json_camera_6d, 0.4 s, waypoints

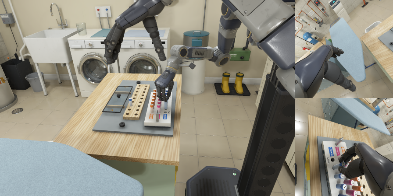R 93 1 1016, 5 86 51, -72 38 -58, 8, tips 15 35 124, 24 57 125, 6 58 125, -10 43 56, -22 41 51. L -23 -99 480, 5 86 51, 99 3 -15, 96, tips 15 12 123, 21 -106 124, 4 -106 125, -13 -107 122, -28 -104 102. Base. Camera 627, -5 -86 -50
{"right": {"position": [0.093, 0.001, 1.016], "rotation": [0.689, 0.337, -0.641, -0.723, 0.380, -0.577], "gripper": 0.008, "thumb": [0.015, 0.035, 0.124], "index": [0.024, 0.057, 0.125], "middle": [0.006, 0.058, 0.125], "ring": [-0.010, 0.043, 0.056], "little": [-0.022, 0.041, 0.051]}, "left": {"position": [-0.023, -0.099, 0.480], "rotation": [0.146, -0.508, 0.849, 0.988, 0.031, -0.152], "gripper": 0.096, "thumb": [0.015, 0.012, 0.123], "index": [0.021, -0.106, 0.124], "middle": [0.004, -0.106, 0.125], "ring": [-0.013, -0.107, 0.122], "little": [-0.028, -0.104, 0.102]}, "base": [0.000, 0.000, 0.000]}

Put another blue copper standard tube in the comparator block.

{"right": {"position": [0.093, 0.008, 1.020], "rotation": [0.689, 0.338, -0.641, -0.723, 0.379, -0.577], "gripper": 0.000, "thumb": [0.015, 0.046, 0.120], "index": [0.023, 0.053, 0.123], "middle": [0.006, 0.050, 0.122], "ring": [-0.010, 0.042, 0.056], "little": [-0.021, 0.041, 0.051]}, "left": {"position": [-0.023, -0.099, 0.480], "rotation": [0.146, -0.507, 0.849, 0.988, 0.032, -0.151], "gripper": 0.096, "thumb": [0.015, 0.012, 0.123], "index": [0.021, -0.106, 0.124], "middle": [0.004, -0.106, 0.125], "ring": [-0.013, -0.107, 0.122], "little": [-0.028, -0.104, 0.102]}, "base": [0.000, 0.000, 0.000]}
